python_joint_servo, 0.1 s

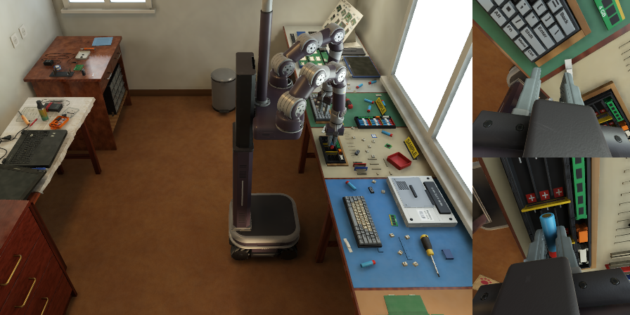R joints -37 44 48 74 1 14 -53, 355 34 59, 0 0 -100, 100 -1 0, 17. L joints 20 53 12 116 -5 -2 29, 354 298 96, 0 -1 -100, 69 -73 0, 31. Torso joints 800. Base. Camera -215 -1641 1435, 1 75 -66, 100 -2 0
right.servo_j([-0.643, 0.769, 0.834, 1.294, 0.017, 0.243, -0.933])
right.gripper.move(0.017)
left.servo_j([0.353, 0.931, 0.213, 2.030, -0.093, -0.030, 0.499])
left.gripper.move(0.031)
torso.move(0.800)
base.move(0.000, 0.000, 0.000)

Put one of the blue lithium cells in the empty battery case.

right.servo_j([-0.648, 0.785, 0.833, 1.282, 0.016, 0.237, -0.935])
right.gripper.move(0.000)
left.servo_j([0.354, 0.932, 0.213, 2.032, -0.095, -0.032, 0.500])
